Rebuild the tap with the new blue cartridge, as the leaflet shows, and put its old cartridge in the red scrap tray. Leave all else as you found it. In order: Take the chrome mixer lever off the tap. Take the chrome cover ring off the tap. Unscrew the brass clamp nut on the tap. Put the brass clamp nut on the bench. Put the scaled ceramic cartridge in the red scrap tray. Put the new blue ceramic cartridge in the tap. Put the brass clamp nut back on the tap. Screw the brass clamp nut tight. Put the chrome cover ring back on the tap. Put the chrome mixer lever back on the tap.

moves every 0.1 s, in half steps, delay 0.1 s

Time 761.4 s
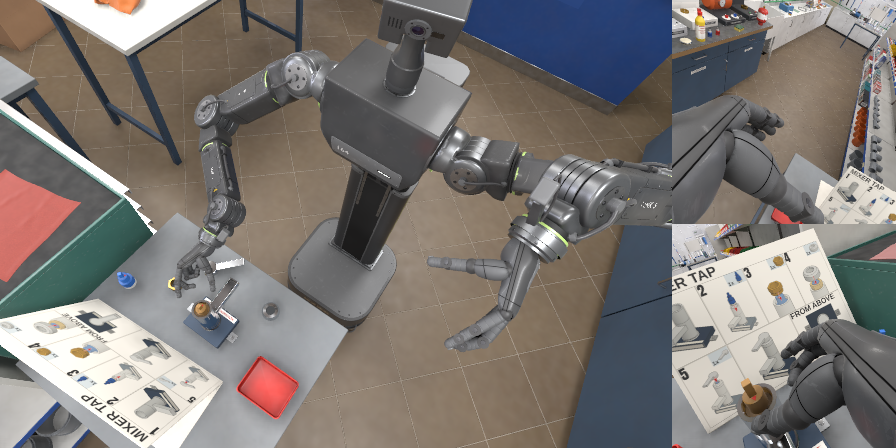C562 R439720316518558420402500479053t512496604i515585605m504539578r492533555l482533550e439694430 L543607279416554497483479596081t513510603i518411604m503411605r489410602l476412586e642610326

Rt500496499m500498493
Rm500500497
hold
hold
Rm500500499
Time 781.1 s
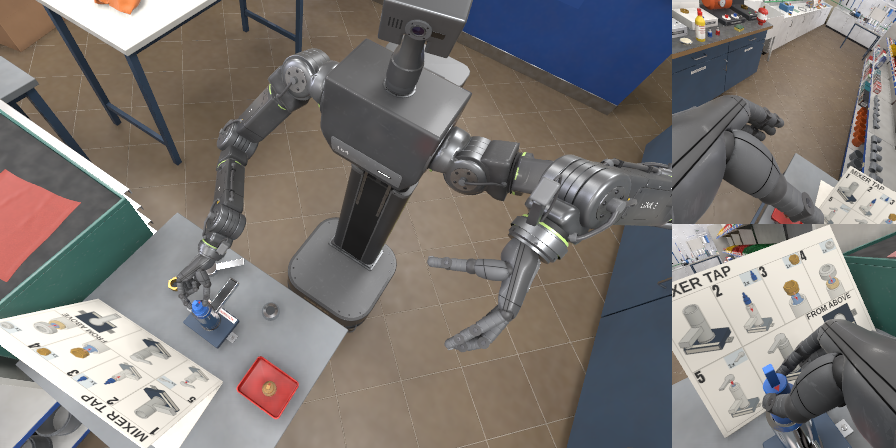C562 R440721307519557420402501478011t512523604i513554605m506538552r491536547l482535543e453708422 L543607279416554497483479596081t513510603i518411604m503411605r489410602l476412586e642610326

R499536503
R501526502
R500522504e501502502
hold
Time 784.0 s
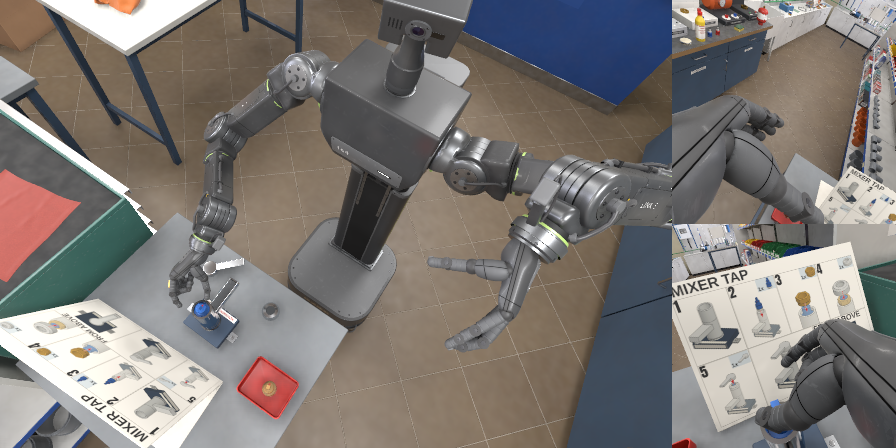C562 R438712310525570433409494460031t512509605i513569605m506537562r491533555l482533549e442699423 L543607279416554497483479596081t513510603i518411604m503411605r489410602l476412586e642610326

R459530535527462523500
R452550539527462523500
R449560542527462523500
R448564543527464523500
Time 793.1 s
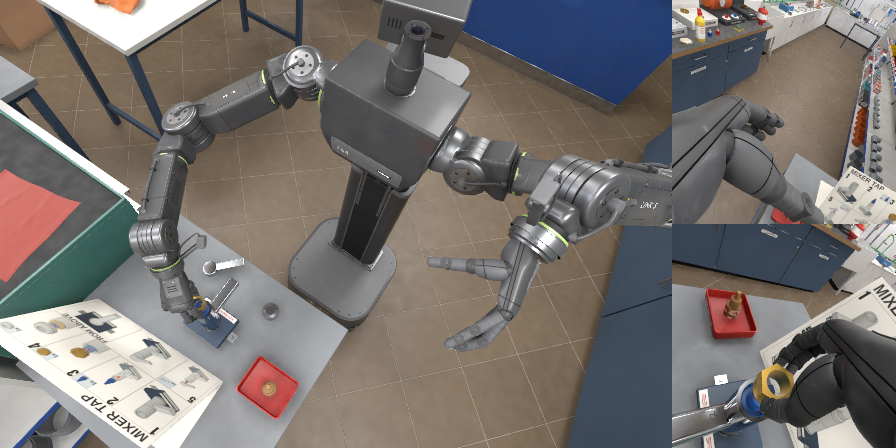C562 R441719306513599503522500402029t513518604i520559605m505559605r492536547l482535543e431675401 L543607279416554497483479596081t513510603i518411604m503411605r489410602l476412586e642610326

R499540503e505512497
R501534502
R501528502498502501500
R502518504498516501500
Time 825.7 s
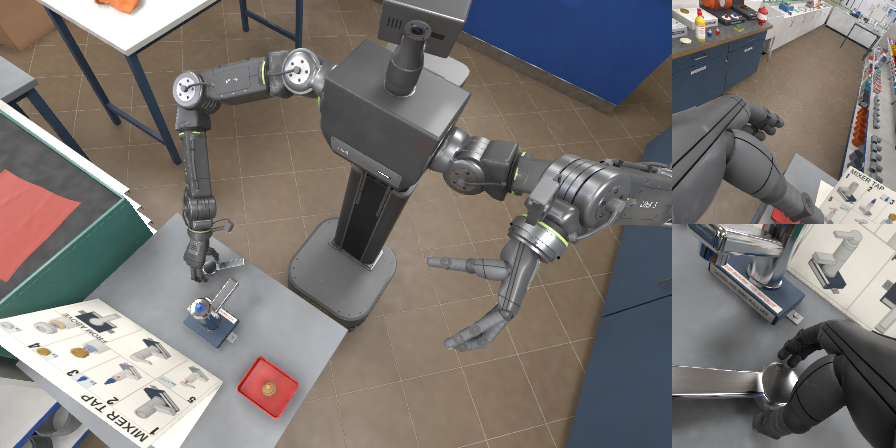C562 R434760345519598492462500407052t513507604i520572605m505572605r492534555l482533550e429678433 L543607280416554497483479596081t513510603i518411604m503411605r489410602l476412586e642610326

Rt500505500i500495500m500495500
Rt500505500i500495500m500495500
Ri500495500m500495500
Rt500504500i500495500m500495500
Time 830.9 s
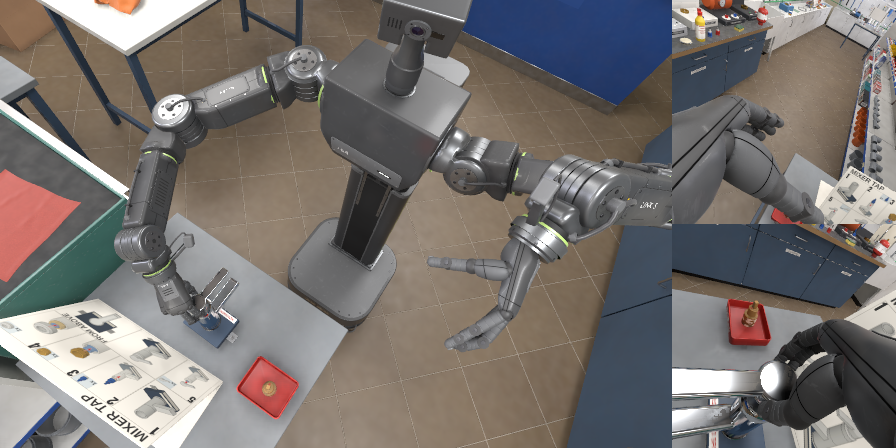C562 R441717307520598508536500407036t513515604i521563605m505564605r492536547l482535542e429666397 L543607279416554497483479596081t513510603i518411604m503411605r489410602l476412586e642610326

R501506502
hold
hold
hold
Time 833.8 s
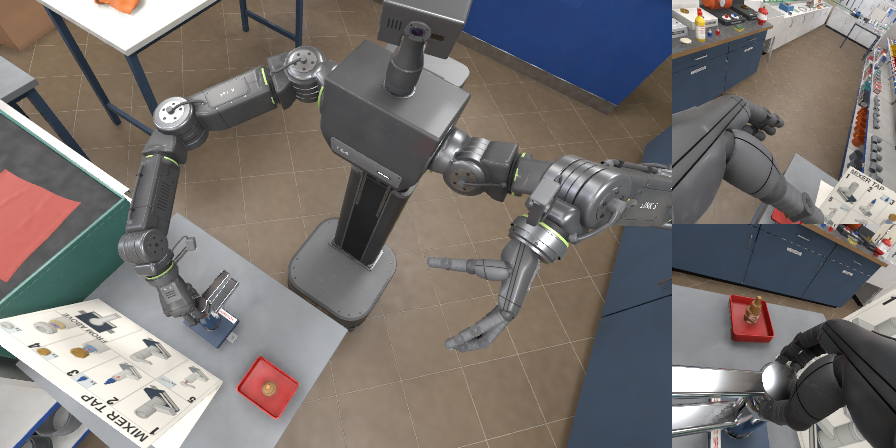C562 R441720306520598508536500407038t513513605i519564605m503564605r492536547l482535542e429666397 L543607279416554497483479596081t513510603i518411604m503411605r489410602l476412586e642610326

Rt500499500i500501500m500501500
Rt500499500i500502500m500502500
Rt500498500i500502500m500502500
Rt500492500i500508500m501509500r500500501l500499503
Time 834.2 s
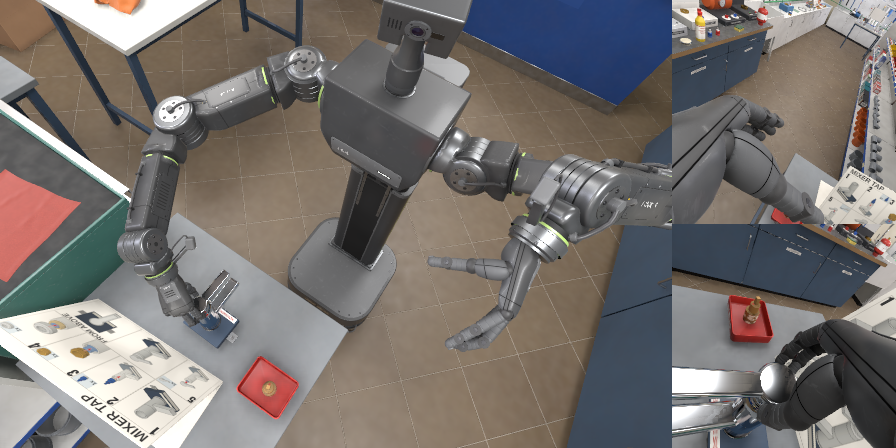C562 R441719307520598508536500407043t512511605i519567605m503566605r492536547l482535542e429666397 L543607280416554497483479596081t513510603i518411604m503411605r489410602l476412586e642610326

Rt500489500i500513500m501513500r500499505
Rt500487500i500516500m502516500l500498505
Rt500492500i500509500m501509500r500499502l500499503
Ri500502500m501503500r500500502
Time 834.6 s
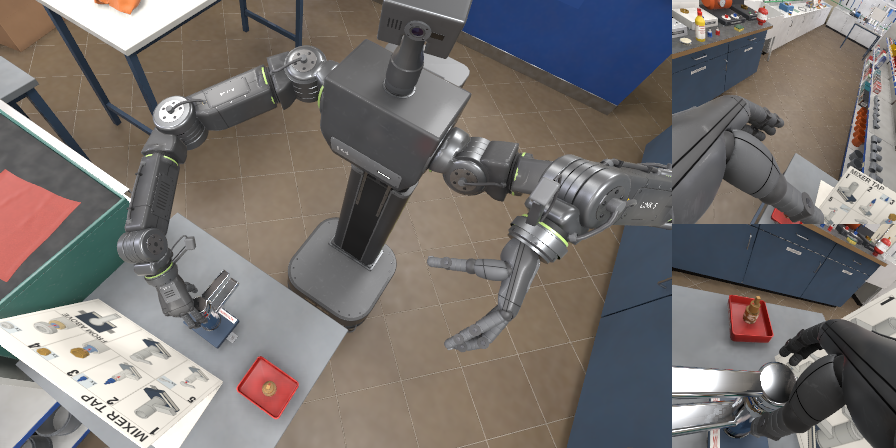C562 R441719307520598508536500407072t512497605i520582606m505582606r492534553l482533548e429666397 L543607279416554497483479596081t513510603i518411604m503411605r489410602l476412586e642610326

Ri500498500m501499500l501500501
Rt500501500r499500503l501500501
Rl500500501
R501488502r500500502l500500502
R501470502
R499450507500504496500r500499501
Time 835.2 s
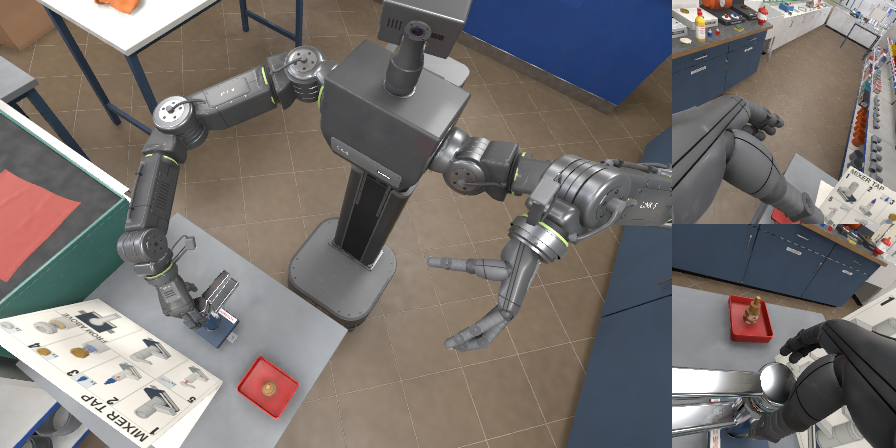C562 R441718307520598508536500407070t512498605i520581606m505581606r492534555l482533550e429666397 L543607279416554497483479596081t513510603i518411604m503411605r489410602l476412586e642610326

R494436516499516489500
R488436535499526480500
R481444558501534475500
R475456577502536472500
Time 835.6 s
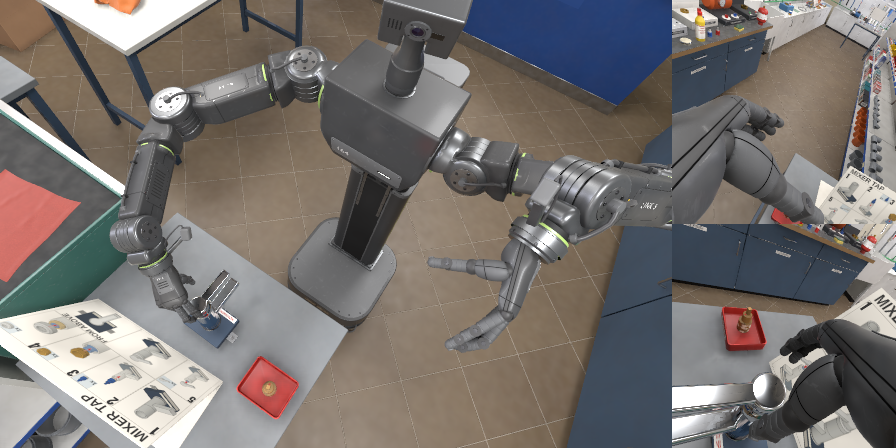C562 R440709310528596505526498403070t512498605i520581606m505581606r491533556l482533550e426662404 L543607279416553497483479596081t513510603i518411604m503411605r489410602l476412586e642610326

R472464589501538470500e479482608
R470468594501538470500
R469470597500540469500
R470472599500540469500
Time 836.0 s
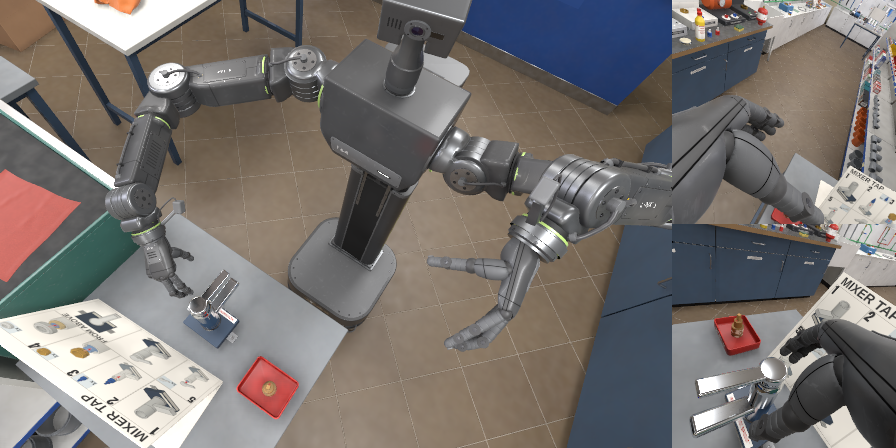C562 R435704324542591498505496400070t512498605i520581606m505581606r491533556l482533550e423660421 L543607280416554497483479596081t513510603i518411604m503411605r489410602l476412586e642610326

R470472599500540469500
R471472596501538470500
R472472594501538470500
R475476586502534472500
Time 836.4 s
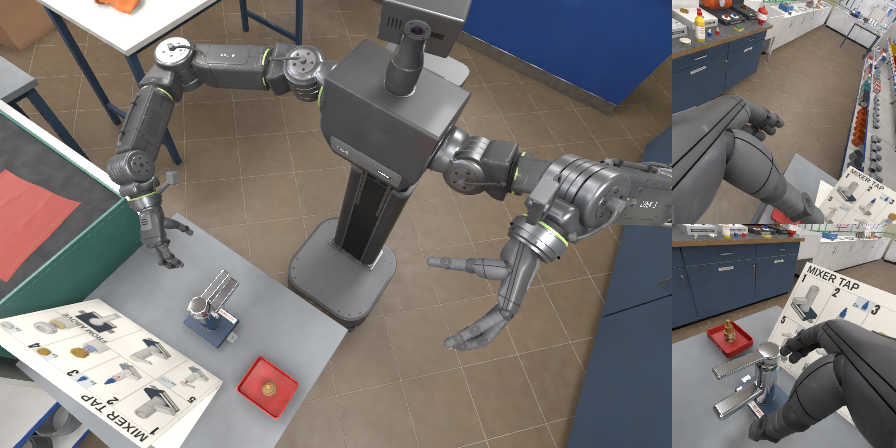C562 R431699338554583488483497402070t512498605i520581606m505581606r491533556l482533550e424656439 L543607280416554497483479596081t513510603i518411604m503411605r489410602l476412586e642610326

R479480572502528477500
R486484553501520484500
hold
R496494515500506496500
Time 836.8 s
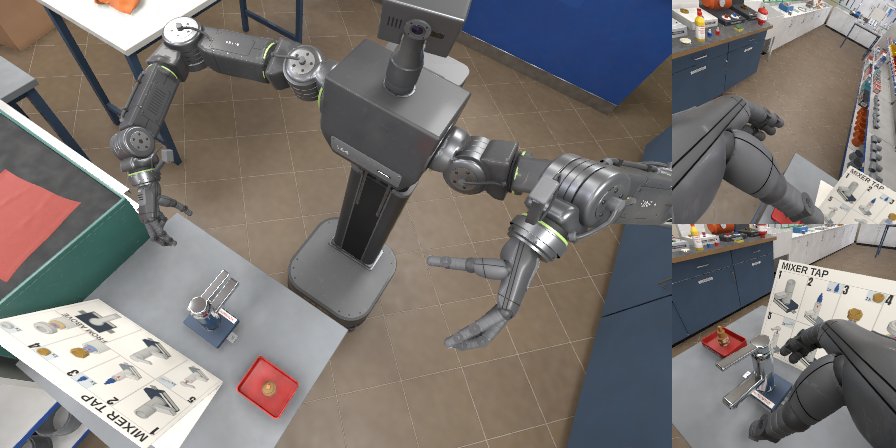C562 R428696347561577481470500405070t512498605i520581606m505581606r491533556l482533550e427653449 L543607280416554497483479596081t513510603i518411604m503411605r489410602l476412586e642610326

hold
hold
hold
hold
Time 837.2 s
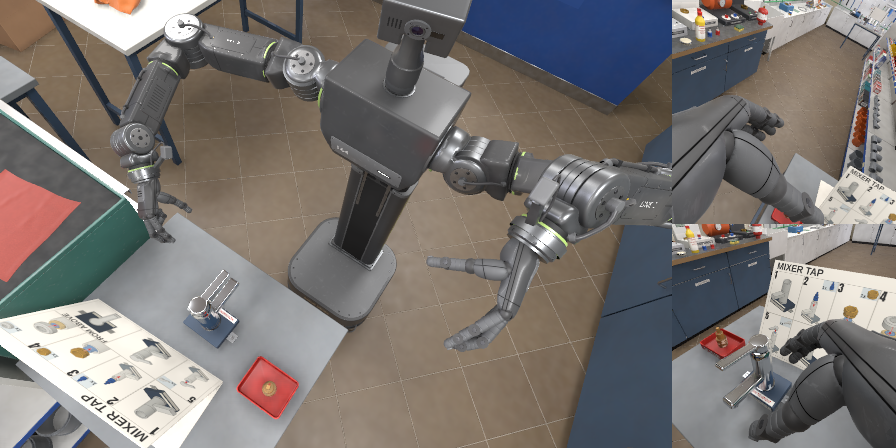C562 R428696348561577480469500405070t512498605i520581606m505581606r491533556l482533550e427653450 L543607280416554497483479596081t513510603i518411604m503411605r489410602l476412586e642610326

hold
hold
hold
R503500501
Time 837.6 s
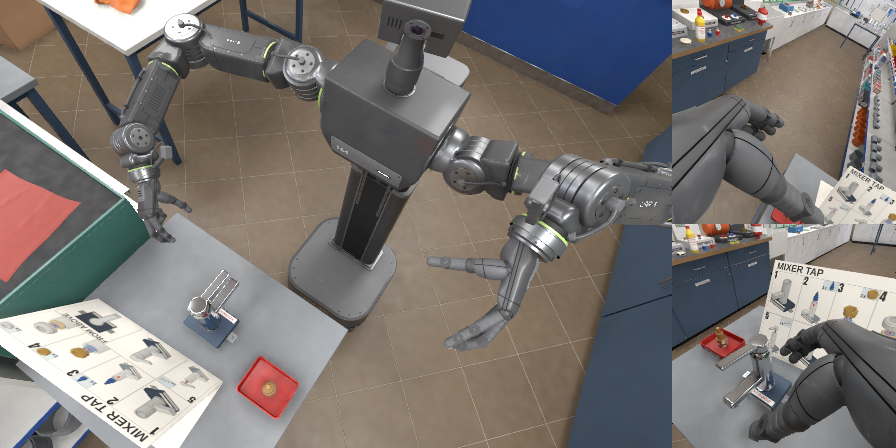C562 R428696348561577480469500405070t512498605i520581606m505581606r491533556l482533550e427653450 L543607280416554497483479596081t513510603i518411604m503411605r489410602l476412586e642610326

hold
hold
hold
hold
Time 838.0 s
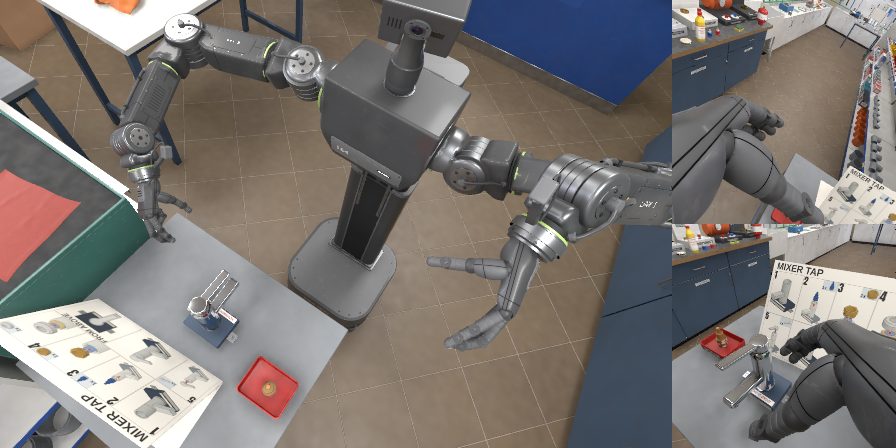C562 R428696348561577480469500405070t512498605i520581606m505581606r491533556l482533550e427653450 L543607280416554497483479596081t513510603i518411604m503411605r489410602l476412586e642610326

done
